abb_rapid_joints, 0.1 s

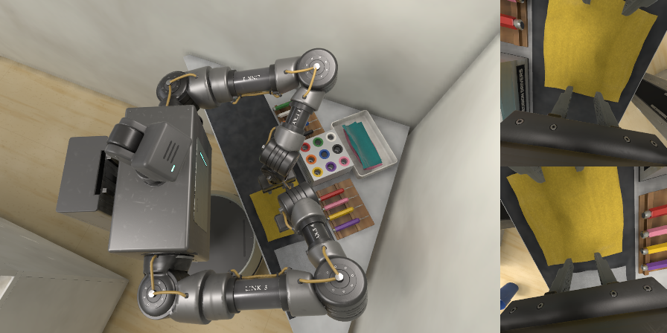R joints 104 4 -111 122 -66 1 96, 382 -55 876, 1 0 -100, 94 34 0, 40. L joints 103 4 -110 133 -67 -3 146, 336 71 876, 0 0 -100, -94 -34 0, 40. Torso joints 692. Base. Camera 300 -262 1969, -4 35 -93, 100 -2 -6
T_ROB_R: MoveAbsJ [104.0,4.1,-111.5,122.4,-65.8,1.1,96.0], vmax, fine, tool0;
T_ROB_R: g_MoveTo 40.0;
T_ROB_L: MoveAbsJ [103.4,3.7,-110.4,132.5,-66.9,-2.8,145.9], vmax, fine, tool0;
T_ROB_L: g_MoveTo 40.0;
Set_torso [692.0];
Set_base [0.0,0.0,0.0];

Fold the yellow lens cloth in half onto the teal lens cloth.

T_ROB_R: MoveAbsJ [101.5,3.7,-113.0,121.3,-65.4,-1.5,95.2], vmax, fine, tool0;
T_ROB_L: MoveAbsJ [101.1,3.0,-112.8,131.3,-66.1,-5.7,144.8], vmax, fine, tool0;
Set_torso [693.5];
